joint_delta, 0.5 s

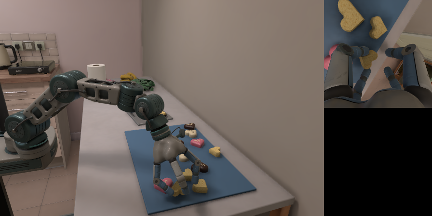R joints 62 -31 44 60 16 46 53, 621 -528 67, 29 -41 -87, -21 -91 36, 59, tips 0 -42 157, 38 0 156, 0 36 156, -42 0 157. Torso joints 578. Base. Camera 394 -1010 517, 29 89 -35, 95 -30 1

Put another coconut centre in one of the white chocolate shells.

R548355375630452488478498t500503499i501500500m500501500r505500499 B500500500
